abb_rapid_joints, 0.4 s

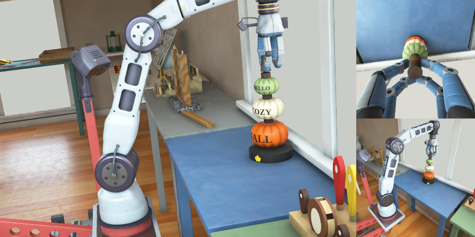R joints 11 13 65 0 102 -96, 783 -96 278, 0 0 -100, 10 100 0, 19, tips 18 -18 145, 18 17 145, -18 6 141, -18 -5 141. Torso joints 76. Camera 315 -1431 512, 13 96 -25, 98 -16 -11
MoveAbsJ [11.3,13.1,64.6,0.0,102.5,-95.6], vmax, fine, tool0;
g_MoveTo 19.4;
Set_thumb [18.0,-18.3,145.3];
Set_index [18.4,17.2,145.2];
Set_middle [-18.4,5.8,140.8];
Set_ring [-18.4,-4.8,140.8];
Set_torso [76.3];

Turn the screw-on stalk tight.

MoveAbsJ [13.3,12.3,65.7,0.3,102.5,-43.2], vmax, fine, tool0;
g_MoveTo 4.4;
Set_thumb [18.2,2.9,136.3];
Set_index [18.4,-13.1,130.2];
Set_middle [-18.4,-10.0,132.6];
Set_ring [-18.4,10.9,132.6];
